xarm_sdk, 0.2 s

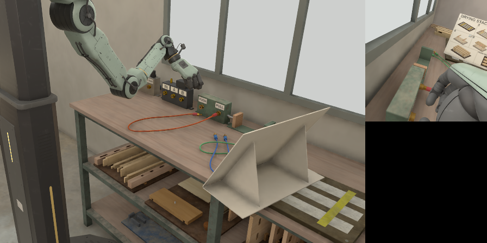R 720 20 142, 34 -5 -94, -10 -99 2, 13, tips 22 34 128, 24 79 131, 8 52 90, -13 48 80. Base. Camera -524 -1090 694, 66 63 -40, 70 -71 5
arm.set_servo_cartesian([719.6, 19.7, 142.3, 178.7, -20.2, -5.3])
arm.set_gripper_position(95)
arm.move_thumb(22.5, 33.7, 128.3)
arm.move_index(23.5, 78.9, 130.8)
arm.move_middle(7.9, 52.5, 89.9)
arm.move_ring(-13.5, 48.3, 80.1)
base.move(0.0, 0.0, 0.0)

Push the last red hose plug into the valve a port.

arm.set_servo_cartesian([722.8, 13.8, 147.2, 178.9, -27.2, -17.1])
arm.set_gripper_position(92)
arm.move_thumb(22.0, 33.6, 127.9)
arm.move_index(23.6, 78.8, 130.9)
arm.move_middle(7.9, 52.9, 89.4)
arm.move_ring(-13.5, 49.1, 79.5)
